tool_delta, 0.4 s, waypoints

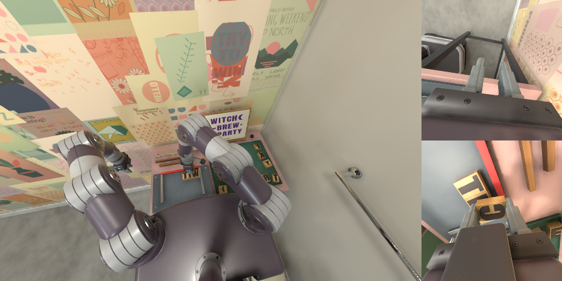R -126 830 374, 1 100 1, 2 -1 100, 49. L -506 814 364, 0 100 0, -21 0 98, 28. Base. Head -12 54. Camera 899, 0 81 58, 100 0 0

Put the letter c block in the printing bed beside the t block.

R575458500501501476490 L499500500 B500500500
